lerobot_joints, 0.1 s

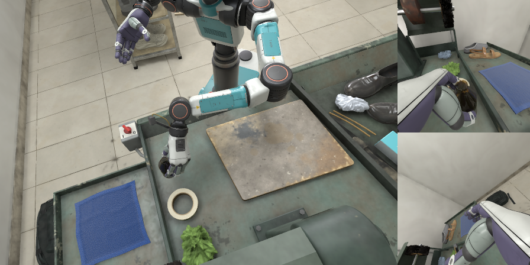R joints 1 142 50 136 -121 57 28, 549 -66 402, 73 67 -10, 60 -71 -38, 93, tips 15 -10 122, 21 103 119, 4 105 123, -13 105 119, -28 101 98. L joints 107 33 -89 87 46 -73 118, 777 119 116, 38 -36 -85, -68 -73 1, 47, tips 15 -14 122, 21 -77 123, 4 -77 123, -12 -71 119, -28 -73 108. Torso joints 137. Camera 952 431 904, -38 -30 -87, -45 89 -11
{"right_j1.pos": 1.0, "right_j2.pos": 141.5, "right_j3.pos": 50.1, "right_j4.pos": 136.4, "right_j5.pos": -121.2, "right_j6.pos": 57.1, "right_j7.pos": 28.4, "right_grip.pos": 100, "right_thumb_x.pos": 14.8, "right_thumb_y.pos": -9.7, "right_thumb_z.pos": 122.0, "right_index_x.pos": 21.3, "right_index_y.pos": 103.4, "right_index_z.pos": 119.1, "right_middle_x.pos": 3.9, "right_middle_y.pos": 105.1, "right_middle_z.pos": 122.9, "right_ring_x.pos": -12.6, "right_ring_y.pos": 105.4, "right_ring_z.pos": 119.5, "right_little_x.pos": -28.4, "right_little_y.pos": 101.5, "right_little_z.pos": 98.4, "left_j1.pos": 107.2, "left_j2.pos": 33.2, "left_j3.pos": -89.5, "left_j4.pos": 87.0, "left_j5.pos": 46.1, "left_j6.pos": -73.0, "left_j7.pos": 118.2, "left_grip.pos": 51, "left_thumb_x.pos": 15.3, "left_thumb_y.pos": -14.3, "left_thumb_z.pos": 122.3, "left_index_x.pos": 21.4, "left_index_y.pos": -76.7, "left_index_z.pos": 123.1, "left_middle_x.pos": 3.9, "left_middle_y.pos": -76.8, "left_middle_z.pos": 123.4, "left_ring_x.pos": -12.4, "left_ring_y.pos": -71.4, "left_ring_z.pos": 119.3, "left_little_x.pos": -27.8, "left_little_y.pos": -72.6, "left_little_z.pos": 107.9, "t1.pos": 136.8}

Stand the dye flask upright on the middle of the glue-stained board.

{"right_j1.pos": 1.1, "right_j2.pos": 141.6, "right_j3.pos": 50.2, "right_j4.pos": 136.3, "right_j5.pos": -121.1, "right_j6.pos": 57.1, "right_j7.pos": 28.4, "right_grip.pos": 100, "right_thumb_x.pos": 14.8, "right_thumb_y.pos": -9.7, "right_thumb_z.pos": 122.0, "right_index_x.pos": 21.3, "right_index_y.pos": 103.4, "right_index_z.pos": 119.1, "right_middle_x.pos": 3.9, "right_middle_y.pos": 105.1, "right_middle_z.pos": 122.9, "right_ring_x.pos": -12.6, "right_ring_y.pos": 105.3, "right_ring_z.pos": 119.5, "right_little_x.pos": -28.4, "right_little_y.pos": 101.5, "right_little_z.pos": 98.4, "left_j1.pos": 107.4, "left_j2.pos": 39.0, "left_j3.pos": -89.4, "left_j4.pos": 94.0, "left_j5.pos": 46.0, "left_j6.pos": -74.1, "left_j7.pos": 119.2, "left_grip.pos": 35, "left_thumb_x.pos": 15.3, "left_thumb_y.pos": -26.8, "left_thumb_z.pos": 120.3, "left_index_x.pos": 21.2, "left_index_y.pos": -72.3, "left_index_z.pos": 122.9, "left_middle_x.pos": 3.9, "left_middle_y.pos": -67.9, "left_middle_z.pos": 121.3, "left_ring_x.pos": -12.4, "left_ring_y.pos": -71.0, "left_ring_z.pos": 119.2, "left_little_x.pos": -27.7, "left_little_y.pos": -72.6, "left_little_z.pos": 108.0, "t1.pos": 136.5}
